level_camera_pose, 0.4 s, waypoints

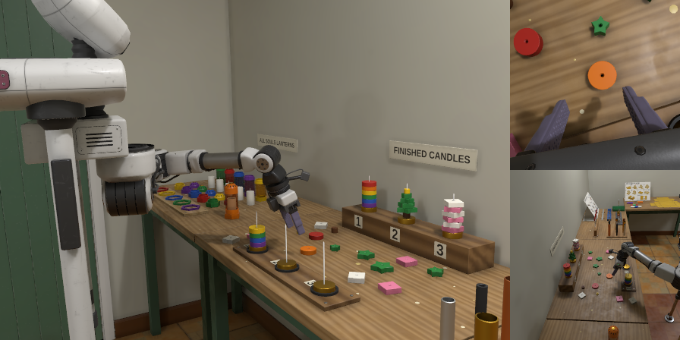R 104 401 1361, 34 93 13, 34 0 -94, 68. Base. Camera 483, -1 17 99, 100 3 0
R526600590534593513534500406068 B500500500

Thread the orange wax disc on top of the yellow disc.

R535605590535593513534500406068
